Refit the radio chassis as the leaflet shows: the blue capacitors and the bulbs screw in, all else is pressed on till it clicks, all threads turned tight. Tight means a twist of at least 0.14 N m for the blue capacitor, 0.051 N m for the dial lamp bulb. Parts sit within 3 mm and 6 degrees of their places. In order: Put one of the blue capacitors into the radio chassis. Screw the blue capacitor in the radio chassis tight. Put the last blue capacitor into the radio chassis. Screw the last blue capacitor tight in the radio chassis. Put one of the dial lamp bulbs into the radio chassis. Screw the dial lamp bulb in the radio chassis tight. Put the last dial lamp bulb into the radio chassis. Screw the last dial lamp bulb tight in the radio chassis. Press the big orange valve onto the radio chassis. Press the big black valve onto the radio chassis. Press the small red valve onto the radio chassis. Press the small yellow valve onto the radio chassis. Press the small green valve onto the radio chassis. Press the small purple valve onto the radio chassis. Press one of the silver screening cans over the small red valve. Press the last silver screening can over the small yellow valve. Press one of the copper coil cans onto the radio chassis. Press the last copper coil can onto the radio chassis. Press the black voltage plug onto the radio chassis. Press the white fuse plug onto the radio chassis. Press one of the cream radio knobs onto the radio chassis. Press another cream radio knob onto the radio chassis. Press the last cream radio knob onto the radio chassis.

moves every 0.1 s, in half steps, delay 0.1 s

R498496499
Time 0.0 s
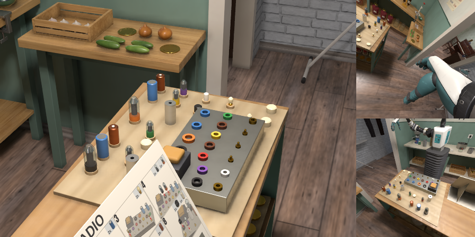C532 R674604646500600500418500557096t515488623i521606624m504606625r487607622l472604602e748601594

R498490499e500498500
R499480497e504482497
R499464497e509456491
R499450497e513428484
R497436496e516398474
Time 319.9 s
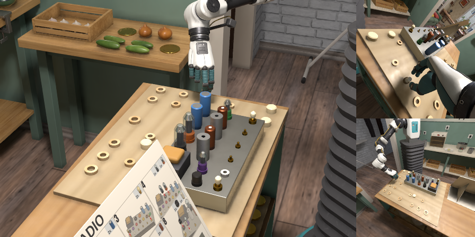C532 R522697623500600500510500400022t515528624i524565626m506565625r490540566l478539559e590631673

R503526499
R501524498t500505500i500494500m500495500
R501518498
R501514498i500494500m500495500
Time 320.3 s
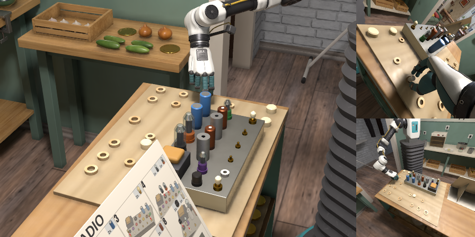C532 R522703623500600500510500400017t515530624i524562626m506563626r490540566l478539559e590636669

Rt500504500i500494500m500494500
Ri500498500m500495500
Rt500499500m500494499
Rt500501500i499496499m500499499
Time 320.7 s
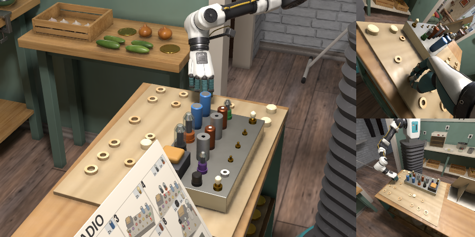C532 R522705623500600500510500400010t515533625i524558626m506558626r490540566l478539559e591636668

Rt501508498i499493498m500497498r500500499l501500499
Rt501514496i498491498m500495498r500500497l501500497
Rm500495498
Rt502513496i498491497m499494498r500500497
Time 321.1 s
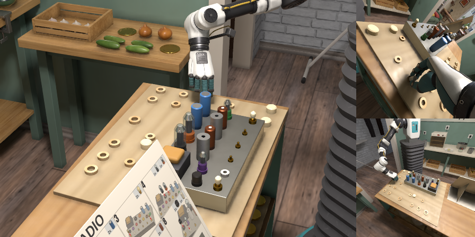C532 R522705623500600500510500400008t515534624i524557626m506556625r490540565l479539558e591636668

R503496499m499494497r500500497l501500498
R503490499t502513496l501501498
R501480498t502514496r500500497l500501498
R501464498r500500497l500500498
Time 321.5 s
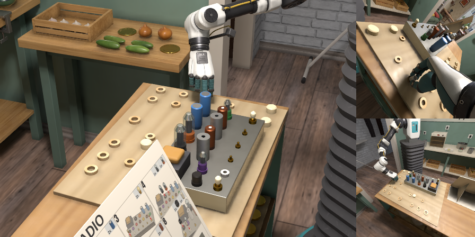C532 R523705623500600500510500400007t514534624i524557626m506555625r490540561l479540555e591636669

R502448496t502515495i498491496l500500498
R503434490i498490496r500501497l500501498
R504422479l500501498
R504412462500498500500
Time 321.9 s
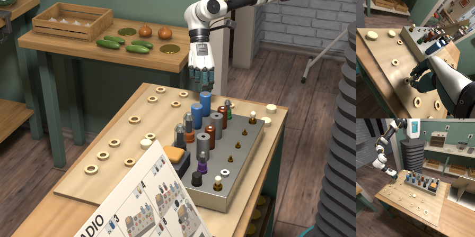C532 R522696622500600500510500400006t514535624i525557626m506555625r490540558l479540553e590631674

R505408442t503515495r499501499l500501499
R506412415500496500500m500494498
R508424394500494500500t503516494i497489496r499501499
R507442373500494500500m500494497r500502499
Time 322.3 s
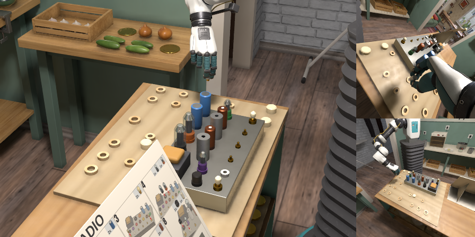C532 R523679612499600500511500401006t514535624i525557626m506555625r490542556l478542551e586626675

R508458362500494500500
R509472361500494500500
R509482361500494500500
R510492359500494500500
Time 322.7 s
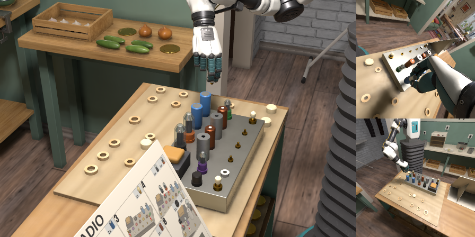C532 R525671587499600500515500401006t514535624i525557626m506555625r490543556l478542551e584643650

R511498357500492500500
R511502357500492500500
R512506360500494500500
R512510360502494501500
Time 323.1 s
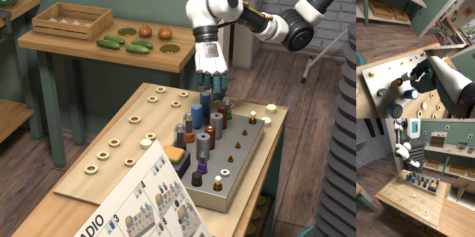C532 R526671559500600500520500402006t514535624i525557626m506555625r490543556l478542551e585649615

R511514364501494503500
R510520375499494502500
R509526387499496502500
R507532407499496502500
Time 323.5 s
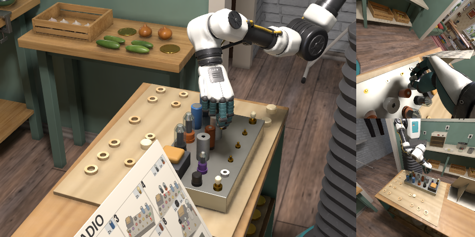C532 R528675530501600500525500403006t514535624i525557626m506555625r490543556l478542551e587641586

R505534424t504516494i497488495
R505540446499498502500
R502538465
R503532481
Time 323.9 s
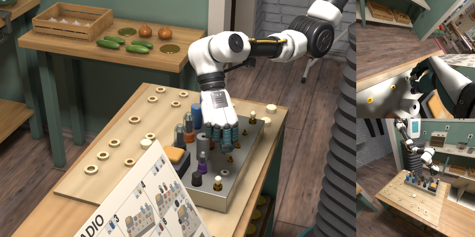C532 R529682516501600501527500404006t515535624i525557626m506555625r490543556l478542551e587635578

R502520492
R503510499
hold
hold
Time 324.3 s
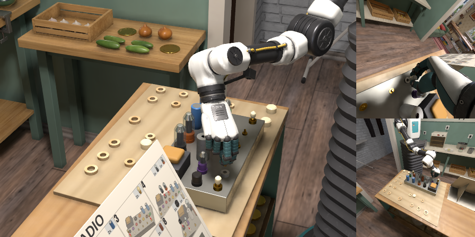C532 R529686514500600500527500404006t515535624i525557626m506555625r490543556l478542551e587634578

hold
R503498499
R503500499t504520493i496486495m500493497
R503506499t505526489i495483493m499490495
R503512499t505527489
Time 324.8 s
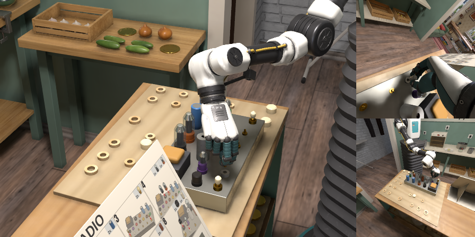C532 R529687514500600500527500404006t515535624i525557626m506555625r490543556l478542551e587634578

R503516499497500501500i495482492
R501516498
R503514499
R503512499
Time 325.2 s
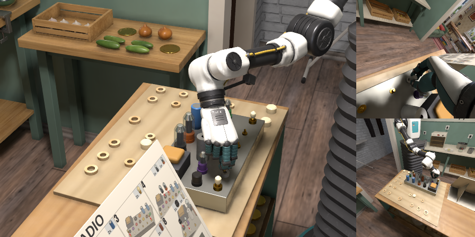C532 R529690514500600499527499404005t514536624i523558626m505554625r490543556l478542551e587635578

R504512500
R504518500
R504524500
R504528502
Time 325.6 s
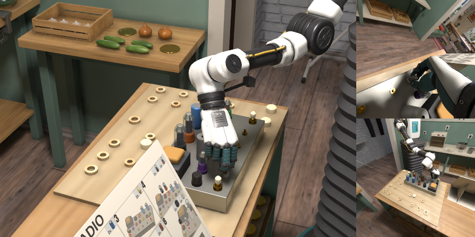C532 R529691514499600498527498404005t515535624i523557626m505554624r490543556l478542551e586634578

R504534502t504527488i498483493m500489494
R504538502
R504538500
Rt503525489m500497498
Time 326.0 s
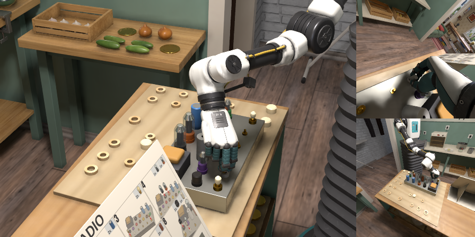C532 R529693515499600499527499404000t515538623i526558626m505545619r490543556l478542551e586633578

hold
hold
R501508494t503520492i494485494m500501501
R501502494t502517494i495486495m501502503
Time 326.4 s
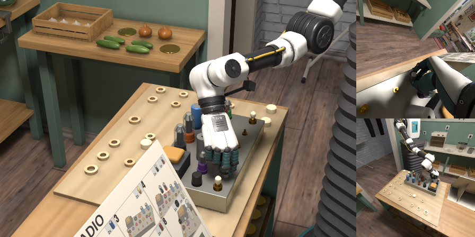C532 R529694515499600499527499404000t515538623i527558626m505545619r490543556l478542551e586634578

R501498494t502515495i495487495m501503503
R501494494t501514495
R503494495t500513496i496487496m500504502
R503492495t500512496
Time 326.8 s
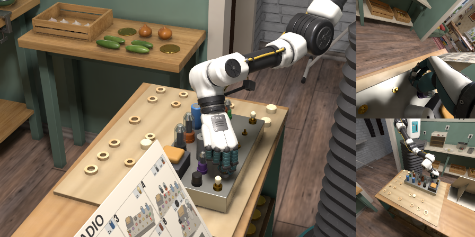C532 R529694515500600499527499404000t516538623i526560627m506545620r490543556l478542551e586634578

hold
Rt501511496
hold
R502496496i496488496
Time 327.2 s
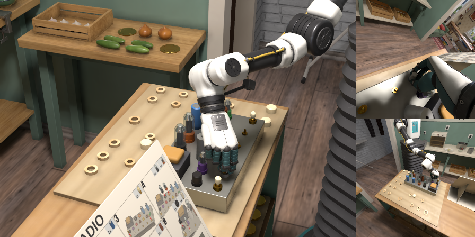C532 R529693514500600499527499404000t515538623i526560627m505546620r490543556l478542551e586634578

hold
R502492496t501510497
R502484496
R502478496
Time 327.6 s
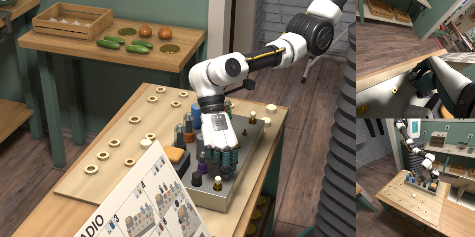C532 R529693514500600499527499404000t515538623i526560627m505546620r490543556l478542551e586634578

R503476499
R504480502
hold
hold
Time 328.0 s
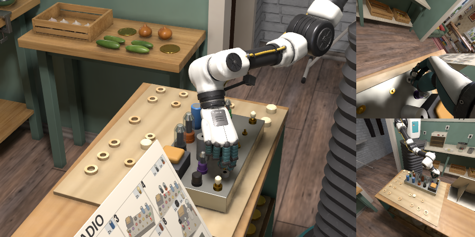C532 R529689514500600499527499404000t515538623i526561627m505546620r490543556l478542551e587635578

hold
R503496499
hold
R505496503 B501500500
R506498505t501509497m500501501 B503501500
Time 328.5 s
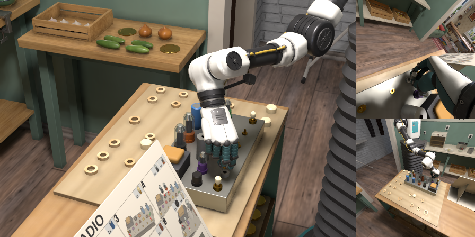C532 R529689514500600499527499404000t515538623i526561627m505546620r490543556l478542551e587635578

R508498511 B504503500
R507498513 B506504500
R512496515 B508505500
R512496520 B510506500
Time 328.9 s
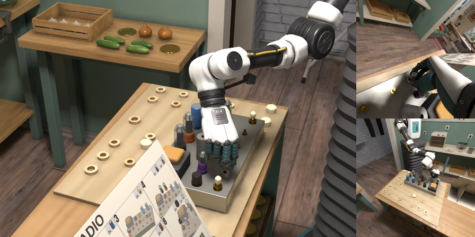C532 R529689514500600499527499404000t515538623i526560627m505546620r490543556l478542551e587638577

R514498525 B511507500
R516498526 B512507500
R517498529 B514507500
R517496529 B514508500
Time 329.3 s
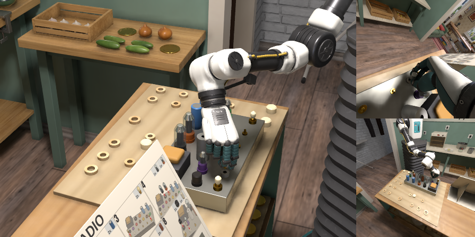C532 R529689514500600499526499404000t515538623i526560627m505546620r490543556l478542551e588642576

R518498532 B514508500
R518496530 B514508500
R519496532 B515508500
R516496531 B514508500
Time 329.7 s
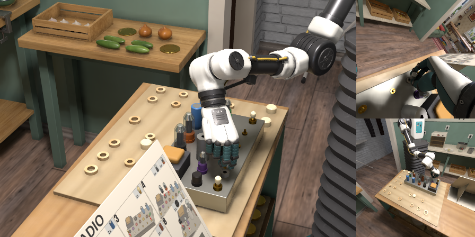C532 R529689514499600499527499404000t515538623i526560627m505546620r490543556l478542551e589648575

R517498529 B514508500
R516496526 B513507500
R514498525 B511507500
R511496522 B510506500
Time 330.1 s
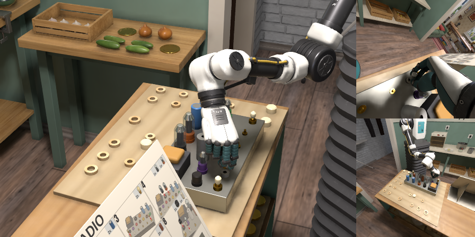C532 R529689514500600499527499404000t515538623i526560627m505546620r490543556l478542551e589651573

R512498520i497488496m500501500 B509505500
R511496514 B507504500
R507498513 B505503500
hold
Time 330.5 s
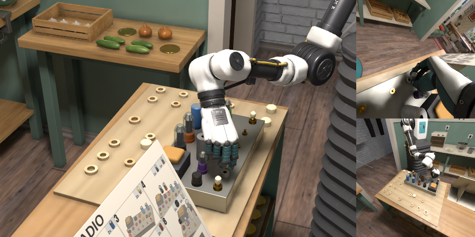C532 R529689514500600499527499404000t515538623i526560627m505546620r490543556l478542551e589653573

hold
hold
R503496499501500498500
hold
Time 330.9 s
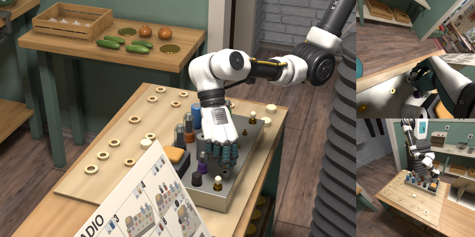C532 R529689514500600499527499404000t514538623i526560627m505546620r490543556l478542551e589653573

R501496498503498495500t501506498i497490497
R500498500502496492500t501505498i497491497m501505503
R499498502503496490500t501506499m501504503
R499498502504496488500
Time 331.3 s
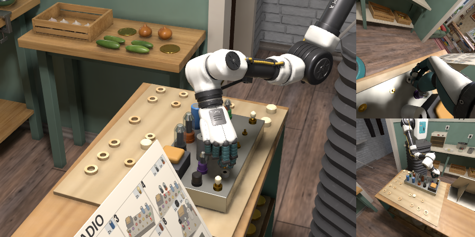C532 R529689514504600500528499404000t514538623i526559627m505547620r490543556l478542551e587652572

R500498500506494485500i497490497
R500498500505494482500
R499500502506494480500
R497500501506494480500
